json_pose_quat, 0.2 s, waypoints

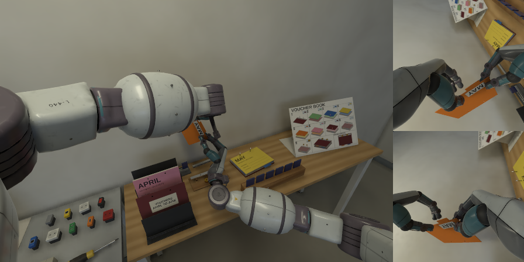R 781 -230 349, 80 24 56, 36 -93 -11, 0, tips 22 48 153, 34 64 154, 9 65 153. L 803 -231 448, 78 28 -56, -29 95 8, 21, tips 21 -36 153, 34 -78 154, 7 -77 154. Base. Camera 187 51 822, 77 -32 -55, -45 -89 -10
{"right": {"position": [0.781, -0.230, 0.349], "rotation": [0.186, -0.470, -0.038, -0.862], "gripper": 0.000, "thumb": [0.022, 0.048, 0.153], "index": [0.034, 0.064, 0.154], "middle": [0.009, 0.065, 0.153]}, "left": {"position": [0.803, -0.231, 0.448], "rotation": [0.456, -0.110, 0.877, 0.104], "gripper": 0.021, "thumb": [0.021, -0.036, 0.153], "index": [0.034, -0.078, 0.154], "middle": [0.007, -0.077, 0.154]}, "base": [0.000, 0.000, 0.000]}

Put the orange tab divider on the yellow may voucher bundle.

{"right": {"position": [0.782, -0.240, 0.335], "rotation": [0.184, -0.461, -0.002, -0.868], "thumb": [0.025, 0.075, 0.141], "index": [0.030, 0.049, 0.148], "middle": [0.008, 0.053, 0.147]}, "left": {"position": [0.785, -0.225, 0.456], "rotation": [0.440, -0.143, 0.882, 0.095], "gripper": 0.040, "thumb": [0.021, -0.026, 0.153], "index": [0.034, -0.089, 0.155], "middle": [0.009, -0.090, 0.155]}}
